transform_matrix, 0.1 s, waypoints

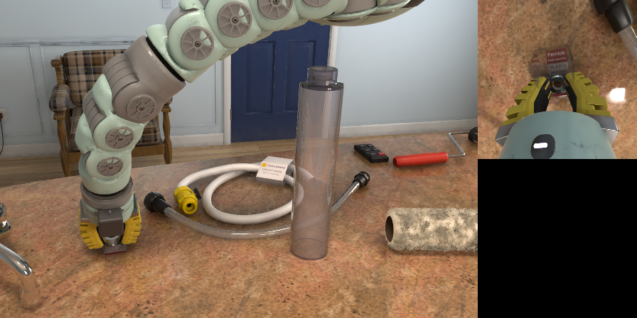R 196 -436 22, -39 -5 -92, -10 100 -1, 20. Camera 839 -372 403, -91 19 -38, 20 98 1
matrix: -0.918 -0.097 -0.386 0.196 -0.086 0.995 -0.046 -0.436 0.388 -0.010 -0.921 0.022; gripper: 0.020

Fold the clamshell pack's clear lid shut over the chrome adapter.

matrix: -0.918 -0.098 -0.385 0.198 -0.087 0.995 -0.047 -0.434 0.388 -0.010 -0.922 0.024; gripper: 0.015
